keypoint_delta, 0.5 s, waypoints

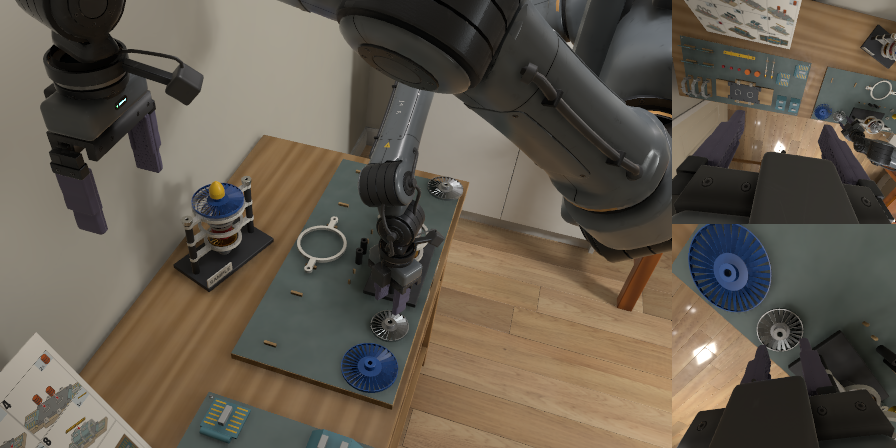R 133 944 806, 0 100 0, -64 0 77, 38. L -210 417 499, 0 100 0, 32 0 95, 94. Base. Camera 1042, 2 68 73, 100 -3 0

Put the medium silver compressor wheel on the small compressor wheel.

R505514496500499501499499500 L500500500
